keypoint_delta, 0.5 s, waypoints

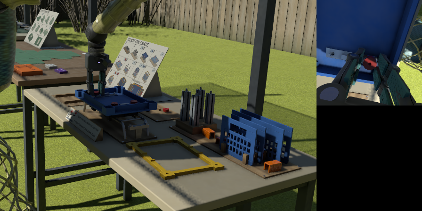R -232 434 1726, 0 100 0, -89 0 -45, 30. Base. Camera 562, 1 27 96, 100 -5 0

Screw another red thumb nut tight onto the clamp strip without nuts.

R500500500492500463509500536 B500500500
